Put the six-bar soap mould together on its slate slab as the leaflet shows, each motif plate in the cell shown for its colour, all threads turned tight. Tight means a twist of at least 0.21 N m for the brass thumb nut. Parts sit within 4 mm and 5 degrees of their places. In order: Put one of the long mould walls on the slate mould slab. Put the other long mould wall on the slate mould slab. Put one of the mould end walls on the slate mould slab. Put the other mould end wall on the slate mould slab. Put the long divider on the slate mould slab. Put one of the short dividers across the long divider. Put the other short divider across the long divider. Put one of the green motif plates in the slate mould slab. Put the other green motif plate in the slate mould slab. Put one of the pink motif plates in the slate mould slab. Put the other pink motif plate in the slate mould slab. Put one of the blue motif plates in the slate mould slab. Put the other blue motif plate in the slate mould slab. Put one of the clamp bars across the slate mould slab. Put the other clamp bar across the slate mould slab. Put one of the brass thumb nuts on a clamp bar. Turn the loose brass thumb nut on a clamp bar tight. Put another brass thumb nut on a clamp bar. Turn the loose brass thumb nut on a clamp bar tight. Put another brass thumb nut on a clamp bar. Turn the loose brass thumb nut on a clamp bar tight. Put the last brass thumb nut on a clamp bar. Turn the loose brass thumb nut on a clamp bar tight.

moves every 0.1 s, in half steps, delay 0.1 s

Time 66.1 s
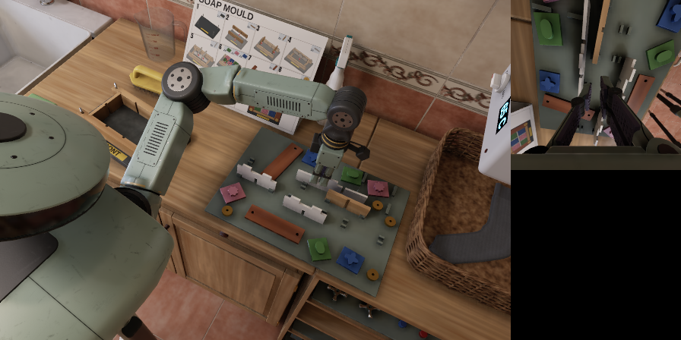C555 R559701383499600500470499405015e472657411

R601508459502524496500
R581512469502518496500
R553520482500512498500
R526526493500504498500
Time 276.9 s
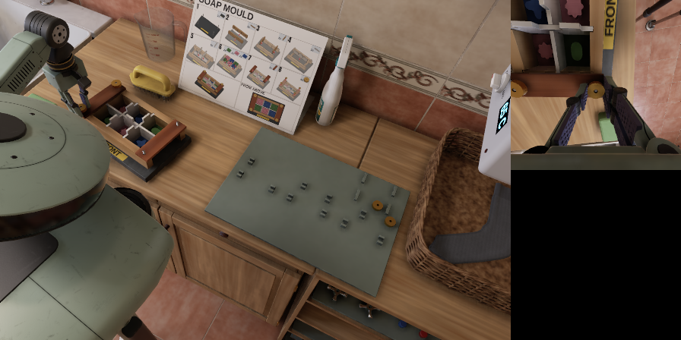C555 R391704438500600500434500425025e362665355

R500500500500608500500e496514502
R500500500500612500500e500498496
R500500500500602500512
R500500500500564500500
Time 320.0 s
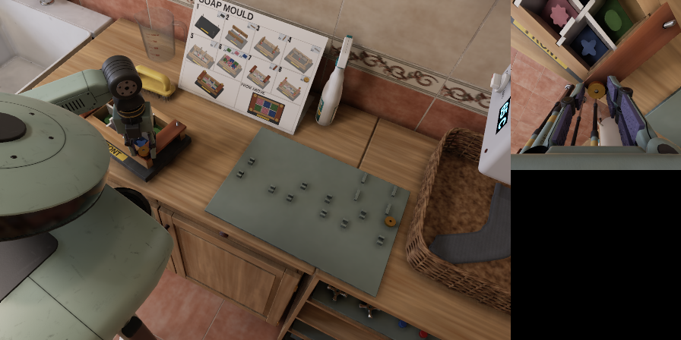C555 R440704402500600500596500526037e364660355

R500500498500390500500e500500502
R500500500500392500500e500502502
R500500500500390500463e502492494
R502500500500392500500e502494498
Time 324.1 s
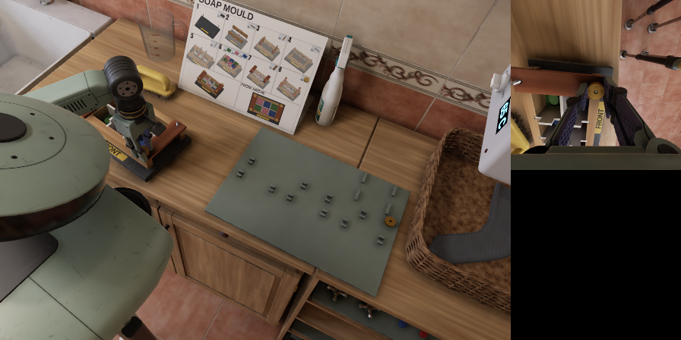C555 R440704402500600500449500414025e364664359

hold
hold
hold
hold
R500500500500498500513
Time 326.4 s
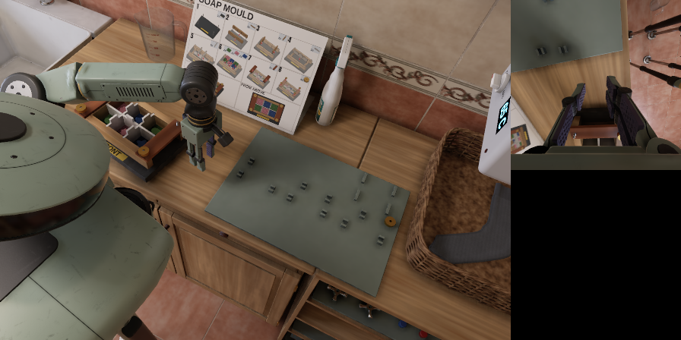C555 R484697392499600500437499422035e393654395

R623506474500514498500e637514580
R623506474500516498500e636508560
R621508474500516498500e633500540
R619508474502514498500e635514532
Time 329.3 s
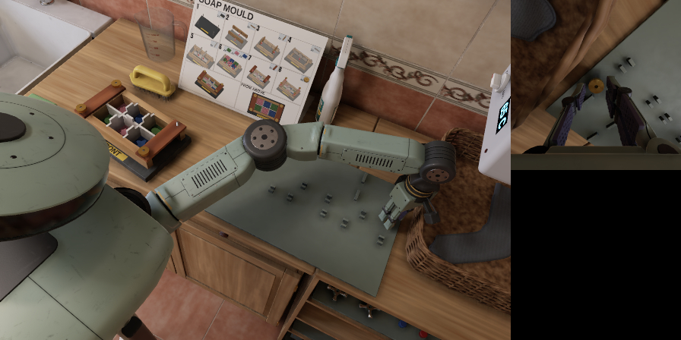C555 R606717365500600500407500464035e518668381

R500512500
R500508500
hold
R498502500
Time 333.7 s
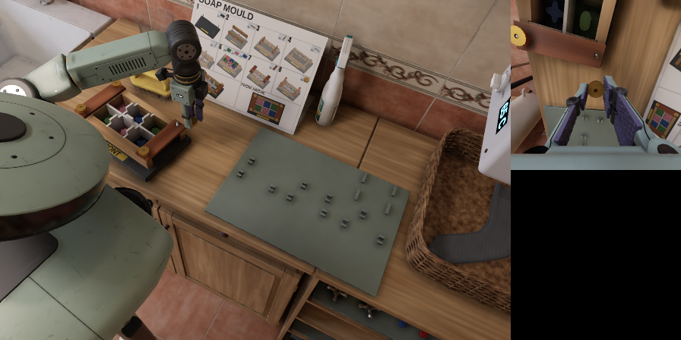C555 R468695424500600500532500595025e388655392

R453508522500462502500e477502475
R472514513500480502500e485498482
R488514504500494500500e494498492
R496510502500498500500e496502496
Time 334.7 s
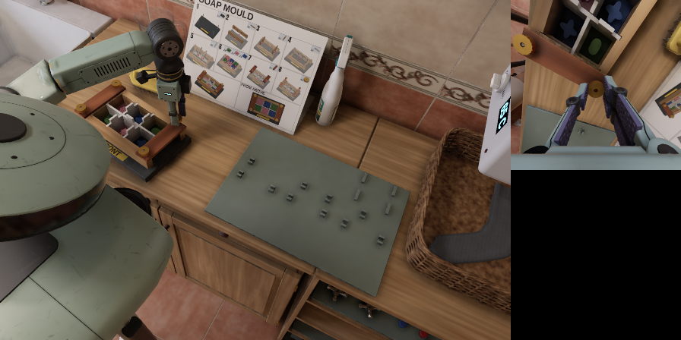C555 R459699428500600500508500600025e382656386

R500510500
R500512500
R500512500
R500510500
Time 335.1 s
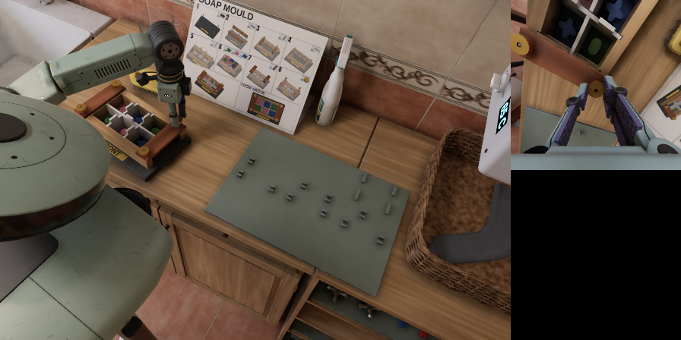C555 R459701429500600500508500600025e381657386

R500508500
hold
hold
R500502500500544500500
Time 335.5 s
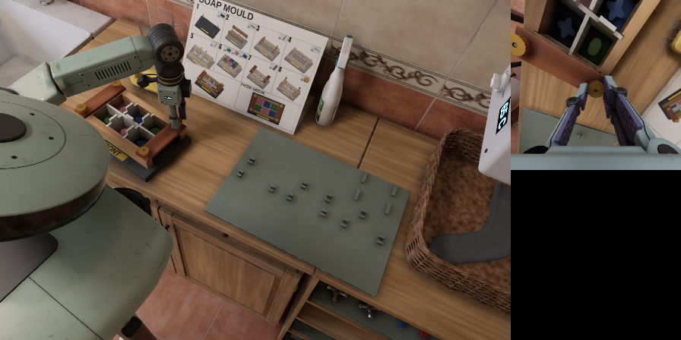C555 R459702429500600500508500600025e381658386

R500502500500588498500
R500502500500604498500e497534516
R500502500500608500500e498520510
R500502500500606500500e498502500
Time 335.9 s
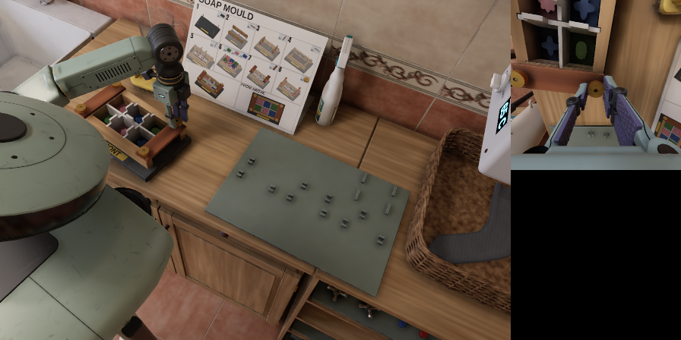C555 R459702429500600500556500583025e381663389

R500502500500608500500e498506502
R500502500500606500500e500500500
R498502500500606500500e500502500
R498502500500604500500e498500498
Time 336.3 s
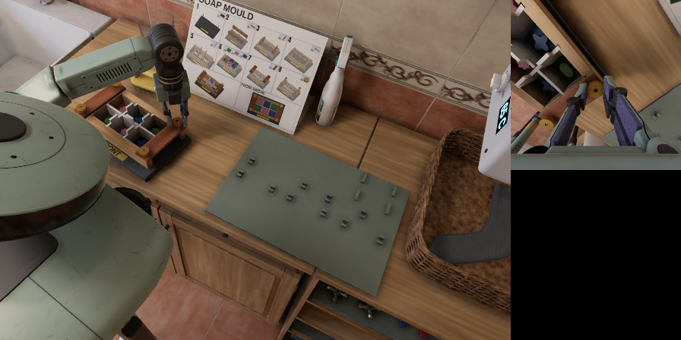C555 R459702429500600500596500527025e381664389

R500502502500606500500e498506502
R500502502500604500500e500500500
R500502502500608500500e500496498
R500502502500608500500e500500500
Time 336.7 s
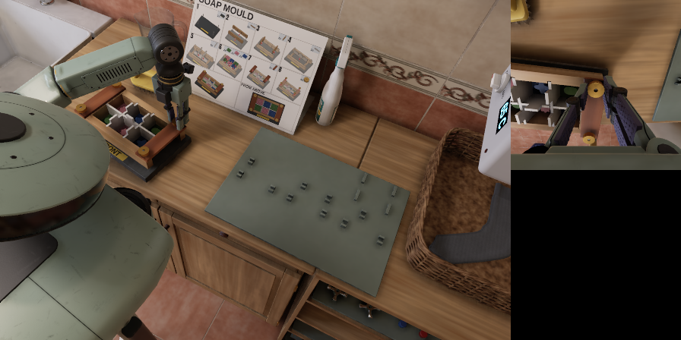C555 R459702429500600500582500443025e381664390

R500502502500606500500e500496498
R500502502500606500500e500504502
R500502502500604500500e500500500
R500502502500606500500e500502502
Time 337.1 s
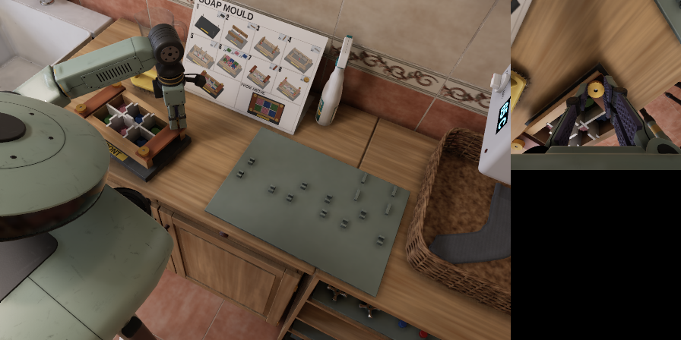C555 R459702429500600500517500401025e381664390

R500502502500604500500e500500500
R500502502500606500500e500508504
R500502502500606500500e500504502
R500502502500604500500e500494496
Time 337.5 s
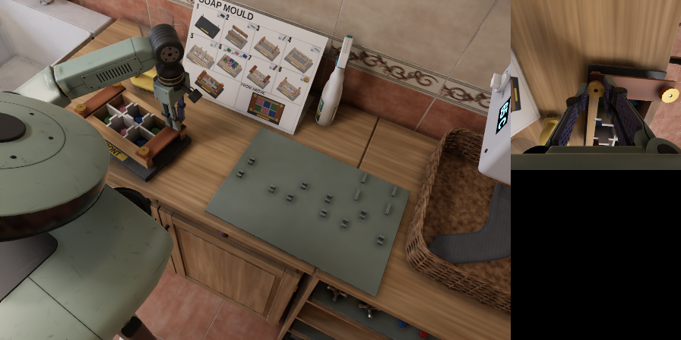C555 R459702428500600500441500419025e381664390

R500502502500604500500e500500500
R500502502500604500500e500502502
R500502502500604500500e500504502
R500502502500604500500e500496498
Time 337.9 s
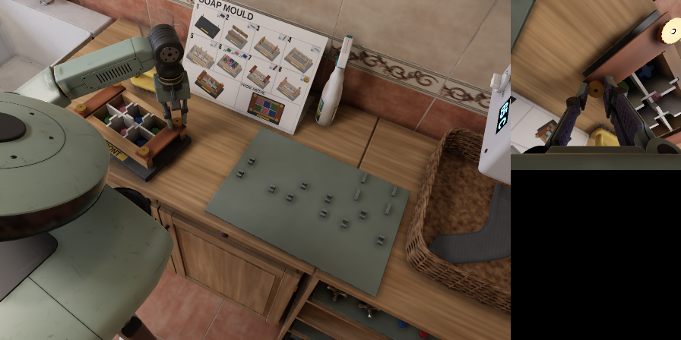C555 R459702428500600500403500476025e381664390

R500502502500606500500e500508504
R500502500500606500500
R500502500500598500511e500512506
R502502500500560500500e500488494
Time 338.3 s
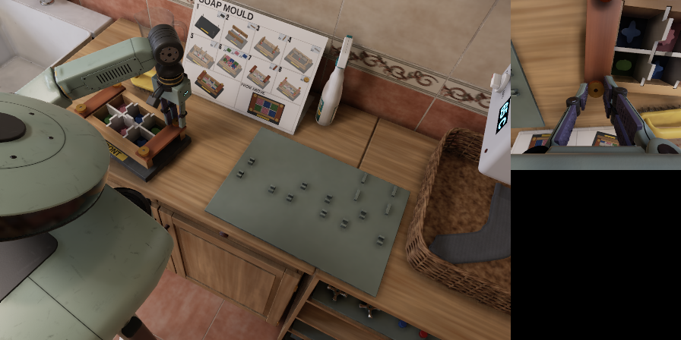C555 R459702428500600500420500559025e381667391

R502502500500512500500
R500500502500456500500
R500500502500412500500e499456476
R500498500500392500500
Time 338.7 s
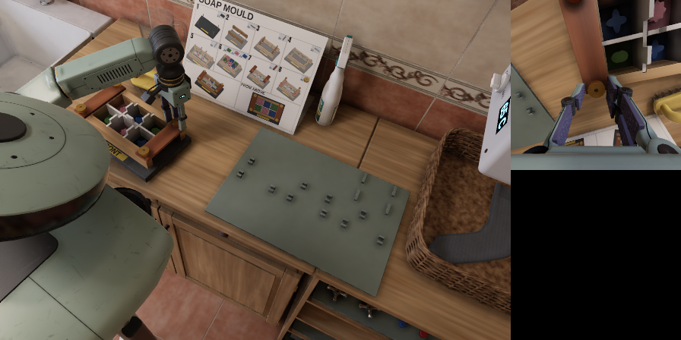C555 R459703429500600500428500569037e381664390

R500498500500390500500e500476486
R500500500500390500500e500494496
R500502502500392500500e498500498
R500502500500392500500e498504500
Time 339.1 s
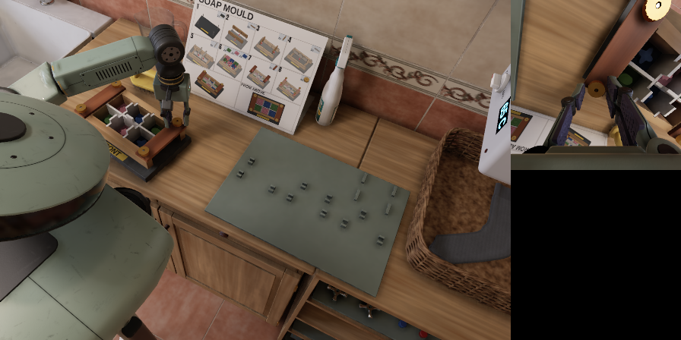C555 R459703429500600500400500494037e381657386

R500500500502390500500e500498498
R500500502502390500500e500500500
R500500502500392500500e500500500
R500500500500392500500e498502500
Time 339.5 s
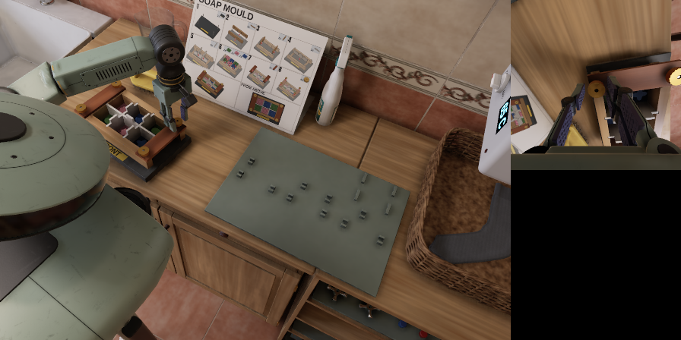C555 R459703429500600500436500423037e381657386

R500500500500390500500e498502500
R500500500500390500500e498498498
R498500500500392500500e498504500
R498500500500390500500e498500498
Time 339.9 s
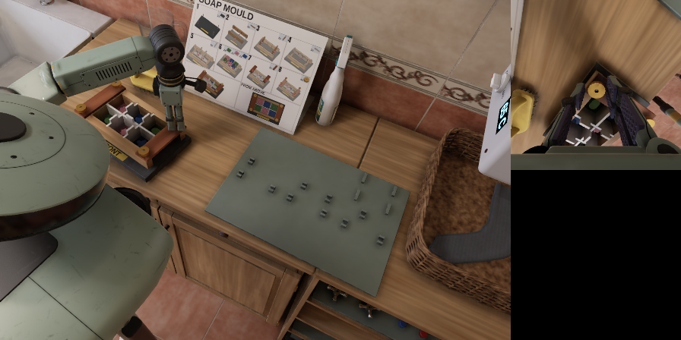C555 R459703429500600500512500401037e381657386

R500500500500392500500e498500498
R500500500500392500500e498502500
R500500500500392500500e500496496
R500500500500390500500e498500498
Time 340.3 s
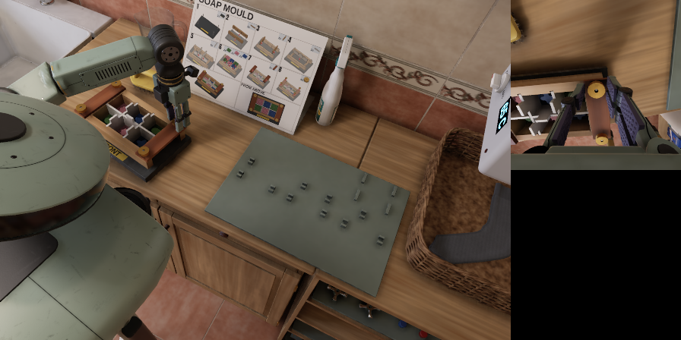C555 R459703429500600500581500441037e381657386

R500500500500390500500e498500498
R500500500500392500500e500500500
R498500498500392500500e498510504
R500500498500390500500e500504502
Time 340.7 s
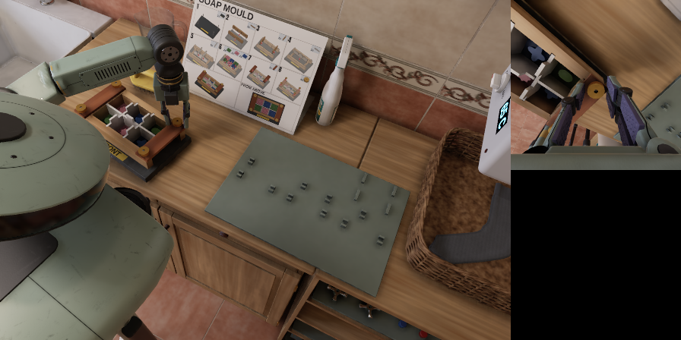C555 R459703429500600500598500520037e381657385

R500502500500390500500e500500500
R500500500500392500500e500502502
R500500498500392500463e502496498
R502500498500390500500e502494498
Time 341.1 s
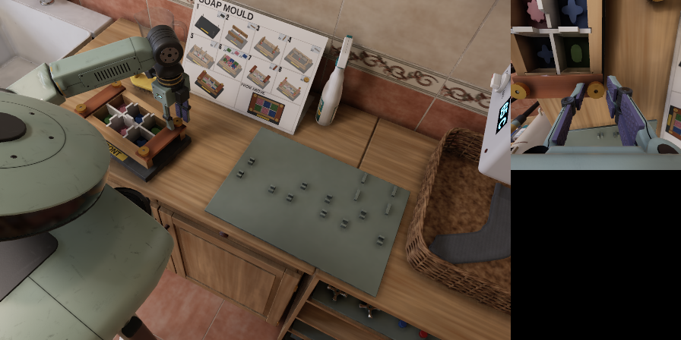C555 R459703429500600500552500585037e381658386

R502500500500398500500e502492498
R500500500500438500500
R498500500500478500500
hold
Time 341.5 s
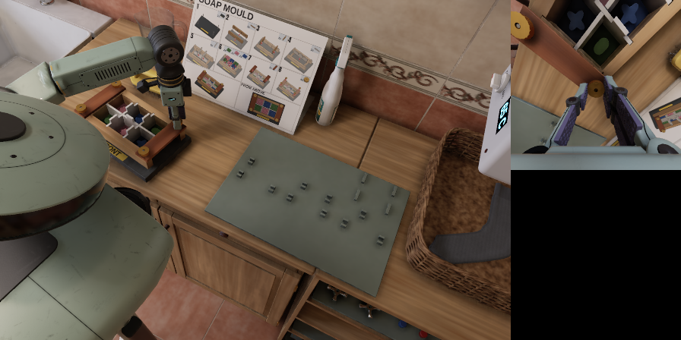C555 R459703428500600501487499599026e381656385

hold
R498500500500546500500
R498500500500592500500
R498500500500610502500
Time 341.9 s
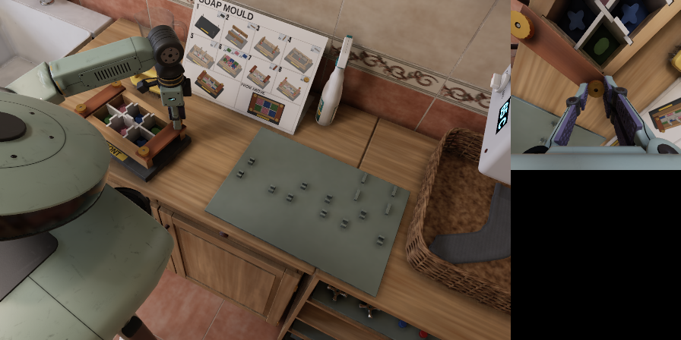C555 R459703428500600501497499600025e381657386

R498500500500610502500e501528516
R498500502500610500500e500516508
R498500502500608500500e500502500
R498500502500610500500e502494498
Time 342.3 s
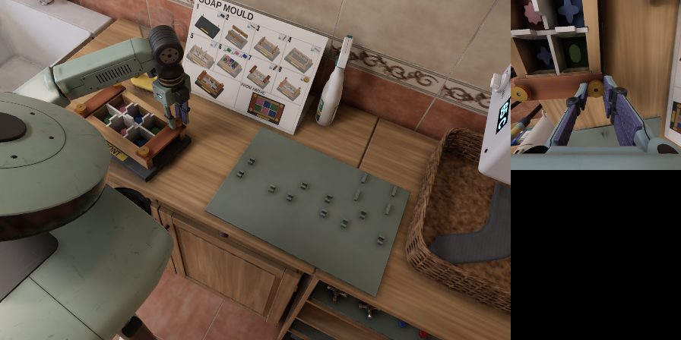C555 R459703428500600500572500570025e381664389

R498500504500612500500e502500502
R498500504500610500500e500502502
R500500504500608500500e502504504
R500500504502608500500e502496500
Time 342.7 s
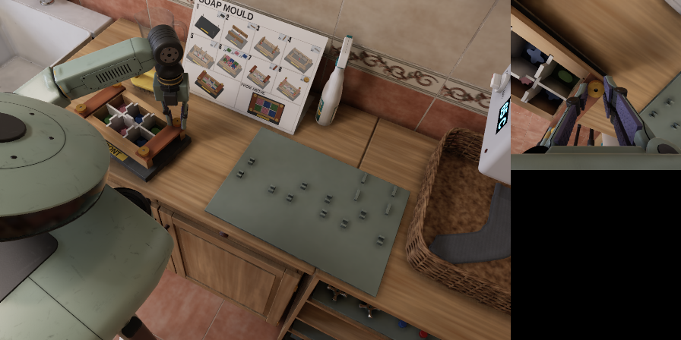C555 R459703428500600499600500494025e381664389

R500500504502610500500e500498500
R500500504500612500500e500498500
R502500504500612500500e502494498
R502500504502608500500e500500500
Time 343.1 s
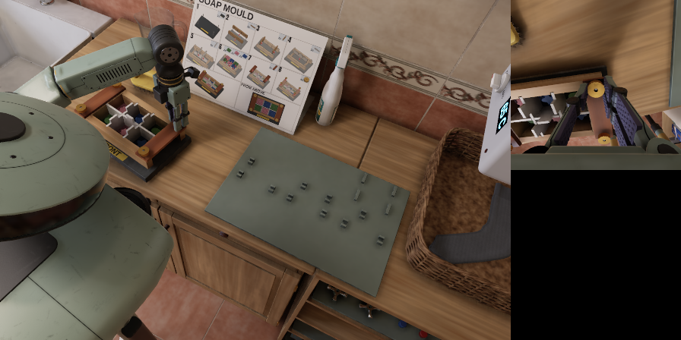C555 R459703428500600499564500423025e381664390

R502500504500608498500e500504502
R502500502500612498500e500506504
R502500502500612498500e500496498
R504500502500610500500e500498500
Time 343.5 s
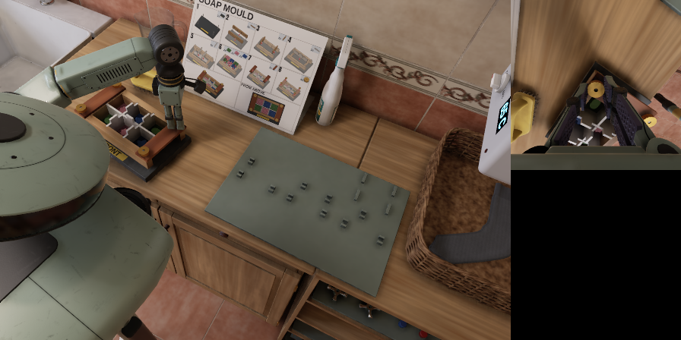C555 R459703429500600499487499401025e381665390

R504500502500610498500e500500500
R502500500500612498500e500494496
R502500500500610498500e500502500
R502500500500608500500e500504502
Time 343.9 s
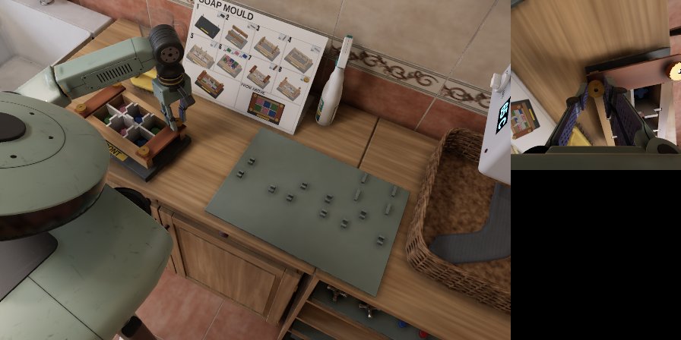C555 R459703429500600500418499443025e381664390

R502500498500610500500e500506504
R502500498500610498500e498496496
R502500498500610498500e498508502
R500500498500608500500e498512504
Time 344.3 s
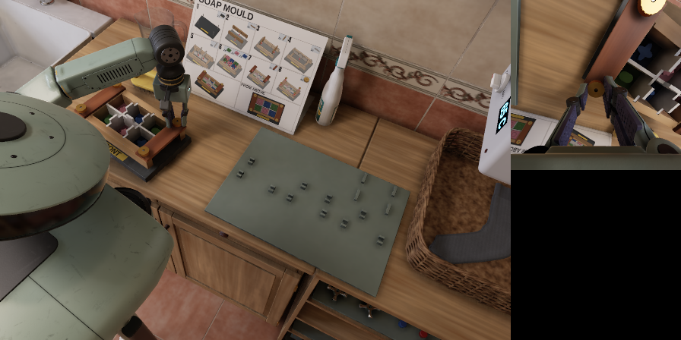C555 R459703429499600500401499511025e381664390

R500500498500602500512e498512504
R500500498500564500500
R500500500500514500500
R500502500500454500500e500474486
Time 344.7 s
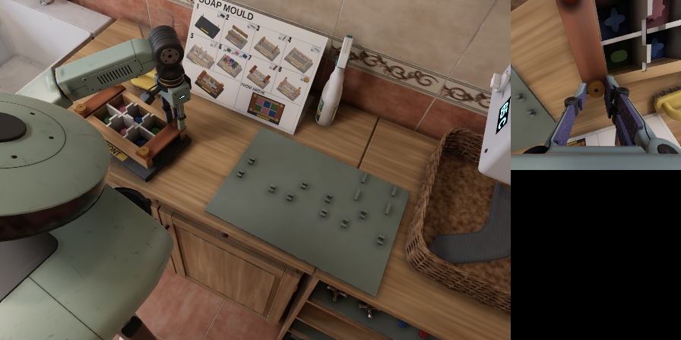C555 R459703428500600501437500578033e381667391

R500500500500410500500
R500498500500394500500
R500500502500392498500e501470484
R500500502500392498500e502482490
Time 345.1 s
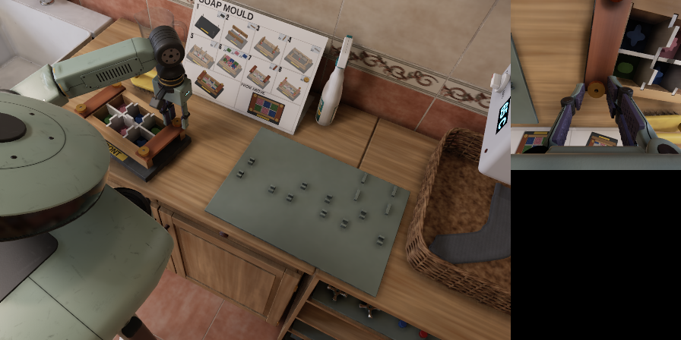C555 R459703428499600500406499534037e381659387

R500500500500390500500e500498498
R500500500500390500500e502498500
R500500502500390500500e500500500
R500500502500392500500e500502502
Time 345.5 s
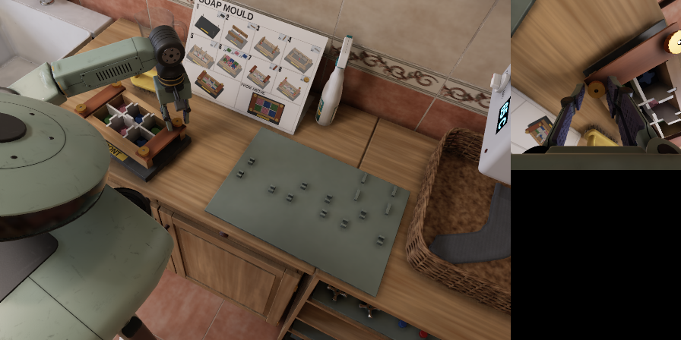C555 R459703429500600500411500454037e381657386

R500500500500390500500e500498498
R500500500500392500500e498502500
R498500500500392500500e500500500
R500500502500390500500e498500500
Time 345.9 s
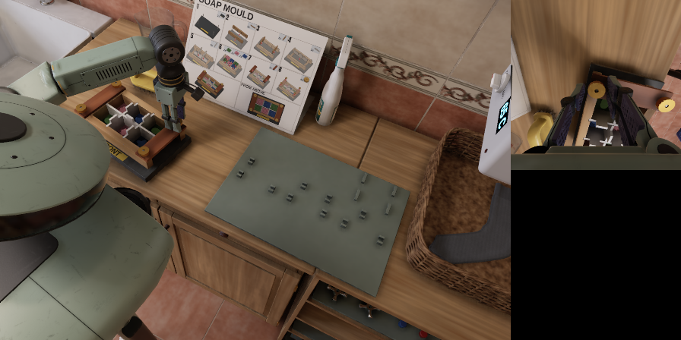C555 R459703429500600500473500404037e381657386

R500500500500390500500e498504500
R500500500500390500500e498498496
R498500500500392500500e500502500
R498498500500390500500e498510504
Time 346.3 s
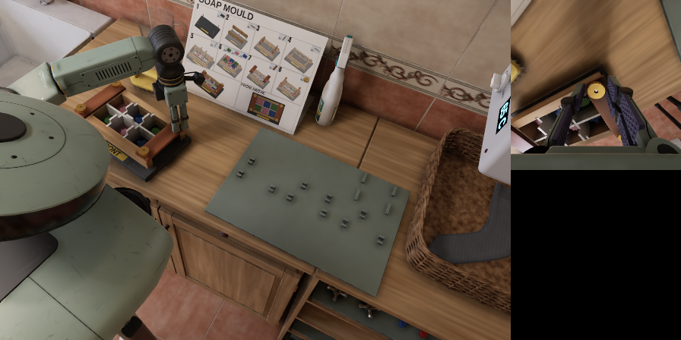C555 R459703429500600499552499415037e381657386

R500500500500390500500e498504500
R500500500500390500500e500502502
R500500498500392502500e500498500
R500500498500390500500e500500500
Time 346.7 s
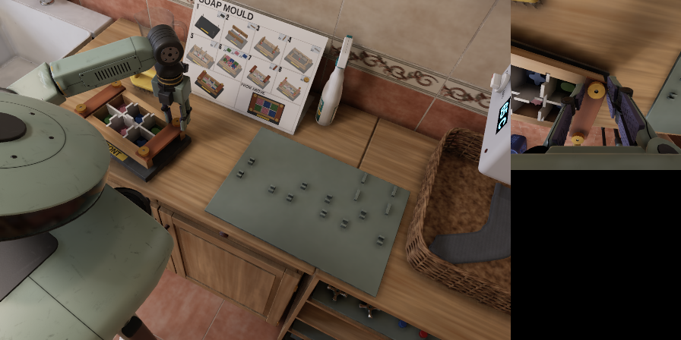C555 R459703429500600500598500480037e381658386

R500500500500390500500e500502500
R500500500500390500500e500496498
R500500498500392500500e500500500
R500500498500390500500e500498498
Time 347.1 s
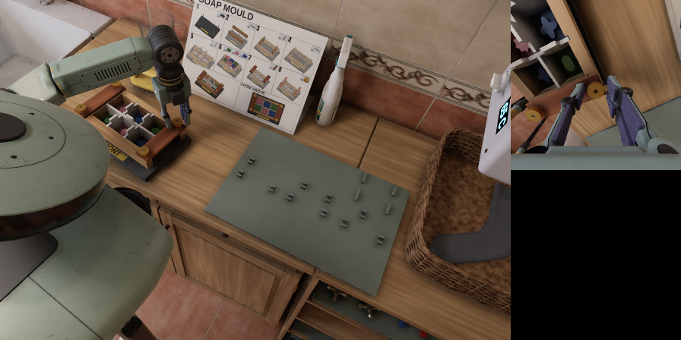C555 R459703429500600500581500558037e381658386

R500502500500392500463e500500500
R500500500500390500500e502496498
R502500500500398500500e502498500
R500500500500434500500
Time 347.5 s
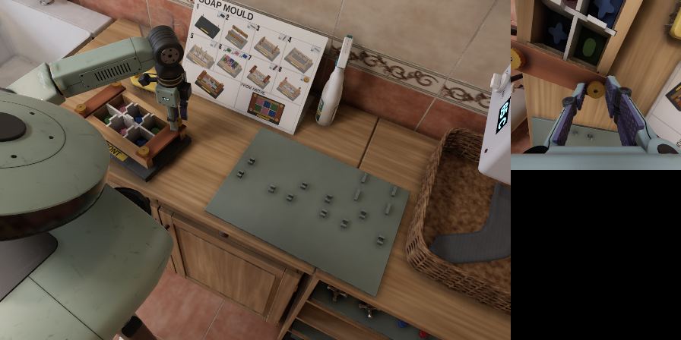C555 R459703429500600500523500597034e381657385

R500500500
hold
R498500500500500500500
R498500500500508500500
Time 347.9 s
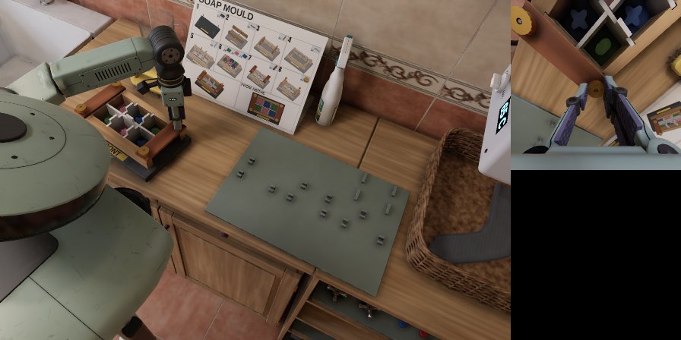C555 R459703428500600500484500599026e381657385

R498500500500546500500
R498500500500588500500e497544524
R498500500500608500500
R498500502500608500500e500520512
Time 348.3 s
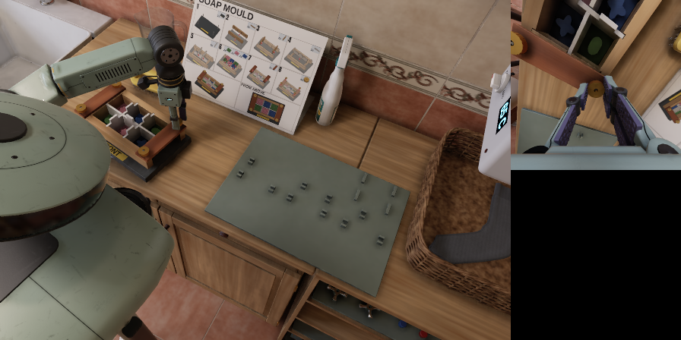C555 R459703428500600500518500598025e381661388

R498500502500610500500e500508504
R498500502500608500500e500504502
R498500502500610500500e500496498
R498500502500608500500e500498500
